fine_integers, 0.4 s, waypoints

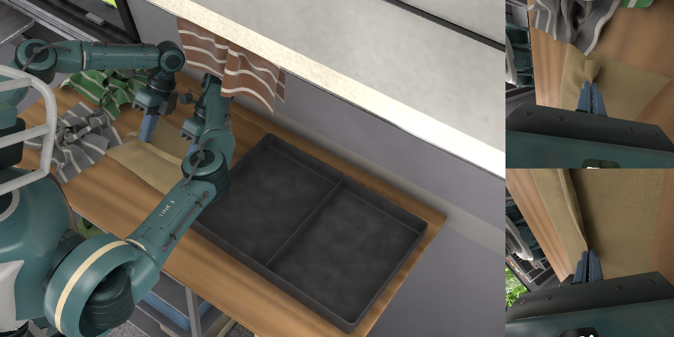R 488 -24 28, -55 0 -83, 83 -2 -55, 2. L 490 122 32, -54 0 -84, 84 -1 -54, 2. Base. Camera -255 -763 1290, 51 38 -78, 60 -80 0
48799,-2359,2837,-19084,-18696,5696,199,49018,12178,3189,-19051,-18890,5565,196,0,0,0

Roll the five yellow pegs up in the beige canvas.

48845,-2429,2664,-19019,-18677,5695,27,49053,12132,3002,-18967,-18803,5698,0,-15,-7,0
